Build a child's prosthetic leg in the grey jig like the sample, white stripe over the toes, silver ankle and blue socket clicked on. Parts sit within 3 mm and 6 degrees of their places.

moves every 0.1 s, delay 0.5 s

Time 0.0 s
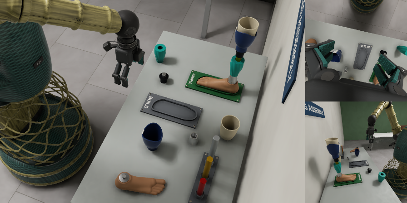C553 R481731458500600500542500591112e379621417

hold
B502500506
B508500520
R501501501 B516501538
R503502502 B522501551
B524501557
B523501556
B520501548
B514501532
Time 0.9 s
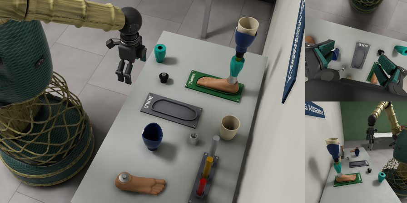C553 R487730466501600500537499593112e389621418

R499499499 B506500514
R498498498
hold
hold
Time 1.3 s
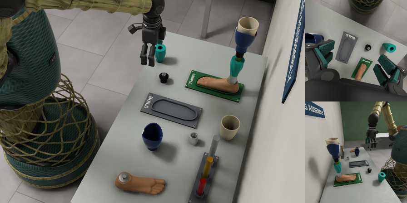C553 R504731489500600500521500598112e415621426

hold
hold
hold
hold
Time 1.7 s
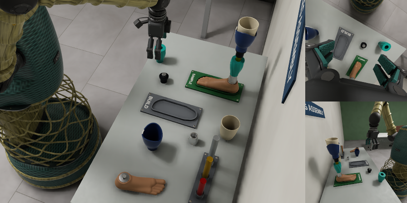C553 R506730492500600500519500598112e418621427

R497504487500500500464
R492508473
R489511461
R488512454500499500500e485504466
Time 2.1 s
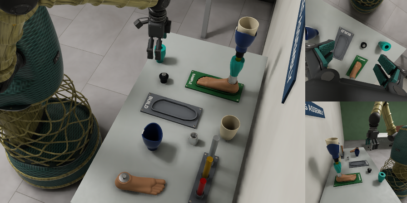C553 R506731492500600500519500598112e418621427

R487511452500498500500e483506463
R487511451e482506465
R486511451499499500500e481506467
R487511452e481507468
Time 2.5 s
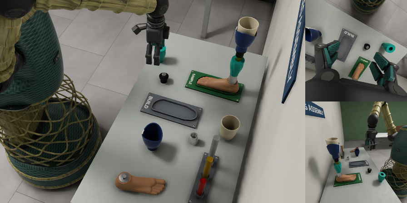C553 R503734481500600500519500598075e415621420

R487510452499499500500
R487510451500498500500
R487510452e479511469
R487510451499499501500e479512470
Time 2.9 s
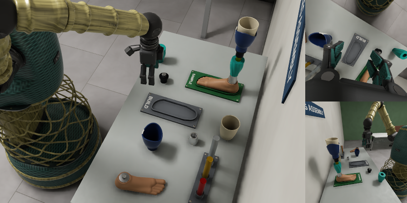C553 R497739459500600501516499599076e407624403

R487510451e478513471
R487510452499499500500e477513472
R487511451499498500500e477513474
R487511452e478514475
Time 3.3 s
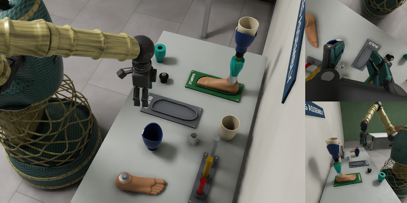C553 R492744437501600501514499599076e397628389

R488512452499499500500e478516476
R488514452499499500500e479517477
R488516453499499500500e481517478
R488518454499499500500e483517480
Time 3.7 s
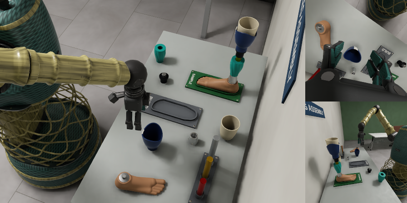C553 R486749415500600501512499599076e387635375

R489521459e487517483
R491524465e492517485
R495523478e499512490
R498519489
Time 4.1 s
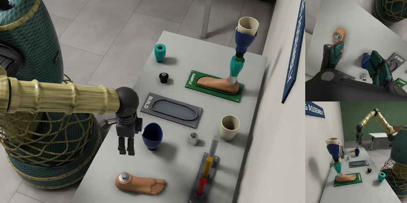C553 R480756394500600501510499599076e377643364

R499509497
R500502500499499500500
hold
hold
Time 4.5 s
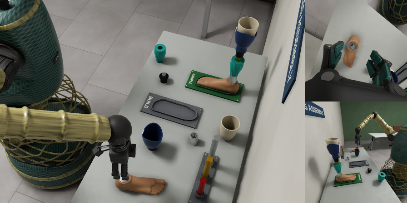C553 R476766379500600501510499599076e372651356

hold
hold
R500499501
hold
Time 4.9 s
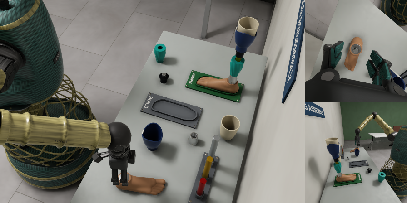C553 R476769378500600500509500600076e373651356

hold
R502513500
R503528500e516509496
R502534500e518512495
R501531500e516510497
R500523501e512508498
R500515501500500500500
R499508501
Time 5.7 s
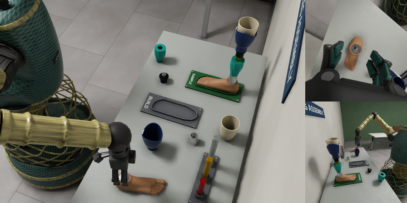C553 R477774378500600500509500600076e377653356

R499503500
hold
hold
R500500501500500500460
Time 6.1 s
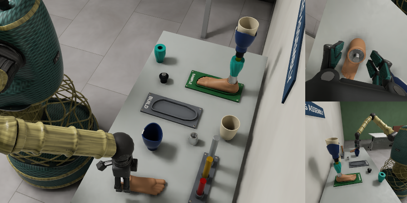C553 R477786378500600500509500600076e383656355

R500500501500500500460
R500499501500500500460
R500499500500500500460
R500500500500500500490
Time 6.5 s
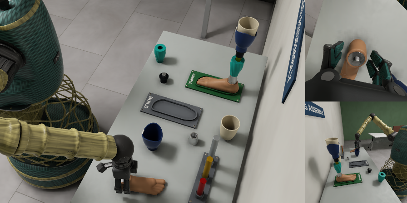C553 R477786378500600500509500600076e383657354

R500499501500500500490
R500499501500500500490
hold
hold
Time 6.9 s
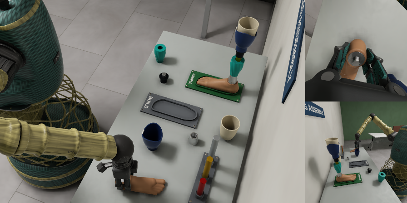C553 R477787378500600500509500600046e383657354

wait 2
R502485500
R506471501500498500500e490493502
R519463503500490499500e497495502
R531465505499482500500e510499503
R537472507499475500500
R538479510500470500500
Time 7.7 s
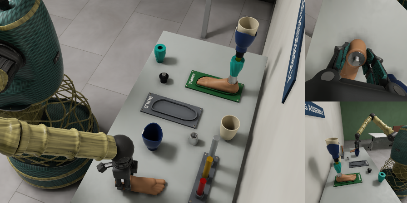C553 R477786378499600500509500600046e382656355

R537484513500467499500
R538487516500467499500e528511502
R537490518500467499500
R536492519501467499500
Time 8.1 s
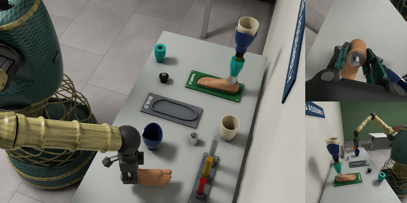C553 R487771379499600500489500599046e386655356

R535492523501467499500
R534493526500467499500e530509510
R532495528500467499500e530510510
R529497530500467499500e529509511
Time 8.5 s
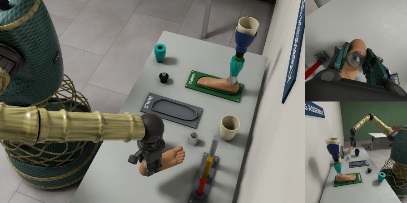C553 R504765385499600500443500582046e399659358

R527498533500467499500
R524498535501467499500
R521499537501467499500
R519500537500467499500e525509513
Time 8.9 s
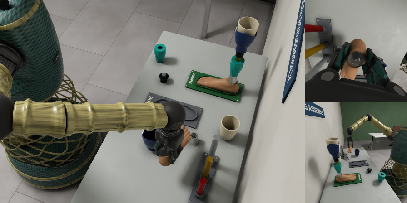C553 R519762396499600500410499543046e413663363

R516502539500467500500e524511513
R513503540501467500500
R510504541501467500500
R508504541500467499500
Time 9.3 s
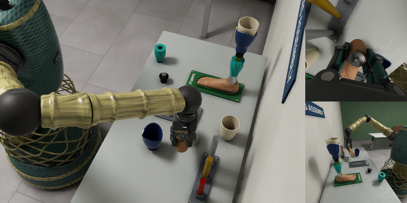C553 R531761411500600500400500493046e426666370

R505507542500467500500e520510512
R502509543501468500500
R500514542501474500500
R498516539500482500500
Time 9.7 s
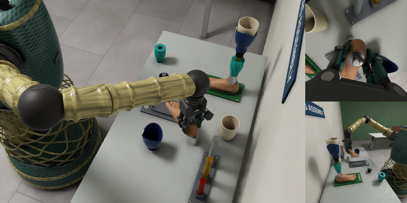C553 R538763428500600500417499444046e436670377

R497516529500491500500
R497516516501497500500e508509504
R498510505
hold
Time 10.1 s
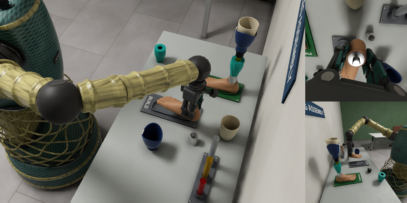C553 R539767447500600500454500411046e445673383

hold
hold
R499508501
R498517501500501501500
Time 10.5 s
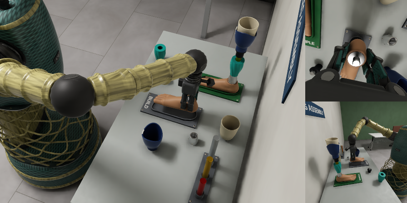C553 R538775458500600500465500406046e449676387

R499517501
R500512501
R500509501
R499507500
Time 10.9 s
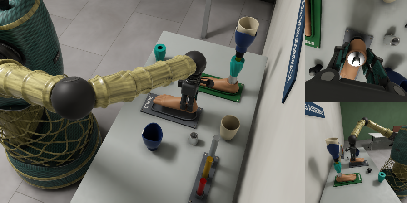C553 R538775458500600500465500406046e450676387

R499506500
R500506500
hold
hold
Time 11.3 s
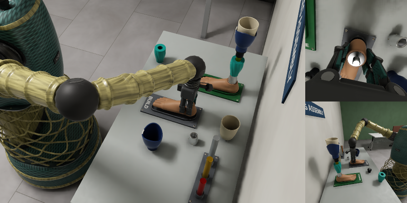C553 R538782458499600500464500407046e452679388

hold
R500501500500501500530
hold
hold
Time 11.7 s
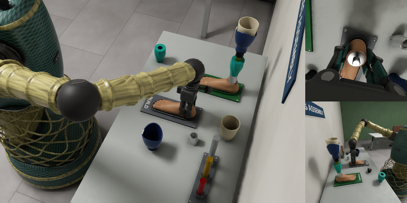C553 R538785458499600500465500406046e452680388

hold
hold
hold
hold
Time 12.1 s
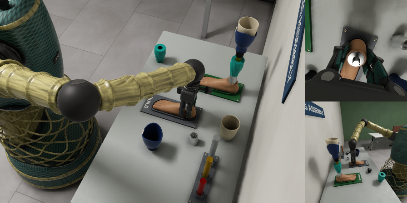C553 R538785458499600500464500407076e452680388

hold
R500484501e496496498
R500468500e492488498
R499455498e488481498
R500451494e486481496
R504460479e485488490
R506476463500499500478e484496484
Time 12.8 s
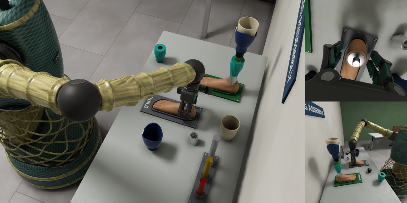C553 R538785458499600500464500407076e452679387

R508497454e487507480
R508514452e491515479
R507525455e494518481
R506528462e496518485
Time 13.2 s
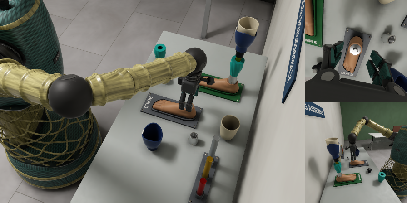C553 R539763454500600500464500407076e445672385

R504525476e499515490
R503520487
R501511495
hold
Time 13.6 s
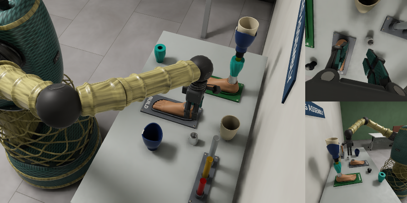C553 R542766435500600500465500406054e441677376

hold
hold
R499509501
R499518500
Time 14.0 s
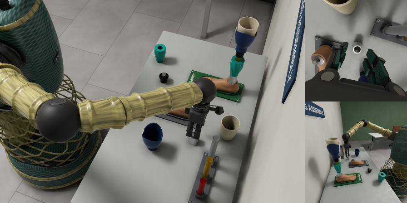C553 R543776425499600500465500406054e441682373

R500520500
R500517501
R499514501
R500511500
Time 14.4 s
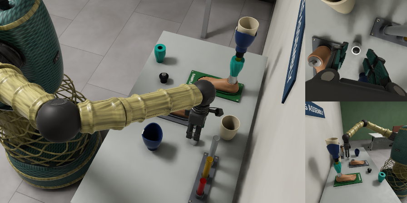C553 R543776425500600500465500406054e441683373

R500506500
R500503500
hold
hold
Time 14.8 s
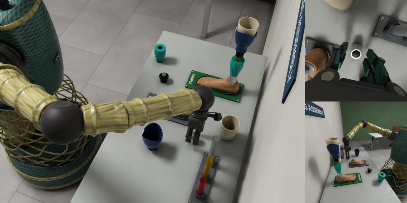C553 R543785426499600500465500406054e443685373

R500499500500500500460
R500499500500500500460e499503498
R500499501500500500460
R500500501500500500471
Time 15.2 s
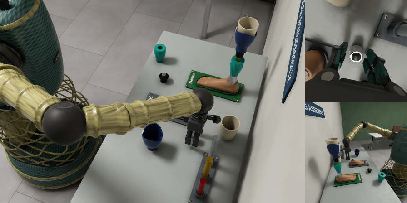C553 R543788426500600500465500406054e444686373

hold
hold
R499500500
hold
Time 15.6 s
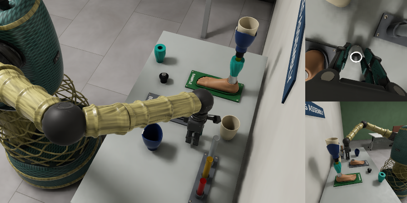C553 R543788425500600500465500406028e443687373

hold
hold
hold
hold
hold
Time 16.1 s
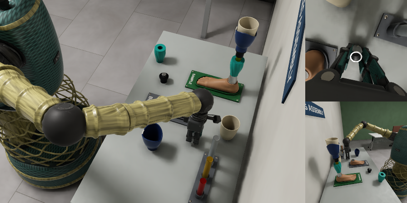C553 R543788426500600500465500406028e443687373

hold
R500488501
R499475503
R498464511
R497461520e497482507
R497462528e500483510
R496467533e503483514
R496471538e505483517
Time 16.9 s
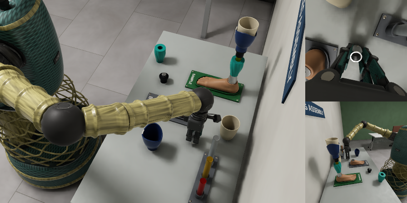C553 R543782426500600500465500406028e442684373

R496475540500500500500e506484518
R496481539e507487518
R495488536
R497499526
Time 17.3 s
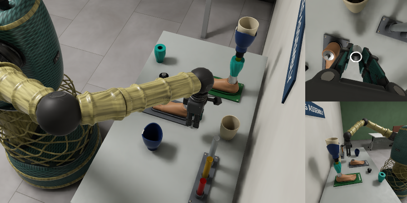C553 R541766437500600500465500406028e442676377

R498506515
R499507506
hold
hold
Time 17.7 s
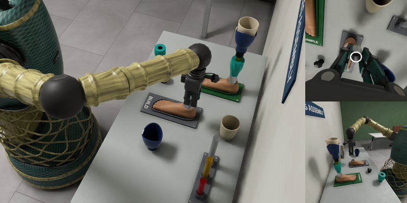C553 R539758454500600500465500406028e445670386

hold
R499508500
R499516499
R500516499
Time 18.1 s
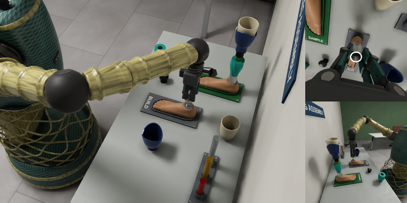C553 R539760458500600500465500406028e446670388

R500511500
R499509501
R499508501e502506498
R500508500
R500511500
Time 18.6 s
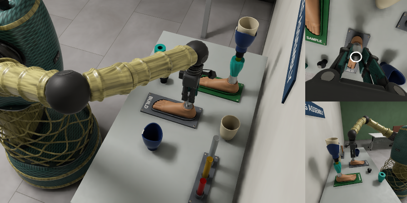C553 R539765458500600500465500406028e447672387

R500512500
R500514500
R500517500
R500519500
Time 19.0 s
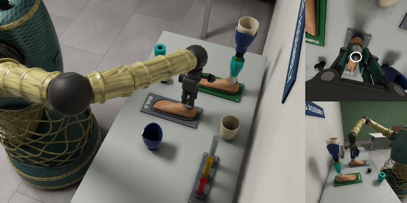C553 R539768458500600500465500407028e448673387

R500515500
hold
hold
hold
